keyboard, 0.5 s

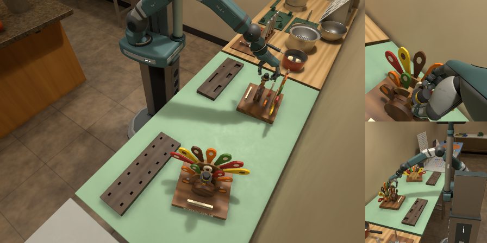R 420 717 837, 5 100 3, 89 -3 -46, 44, tips 16 17 124, 22 76 126, 4 77 125. Base. Camera 920, 1 80 60, 100 -1 0

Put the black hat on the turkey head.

> a2 r19 z6 thumb 0 1 0 index -1 -1 0 middle 0 -1 0
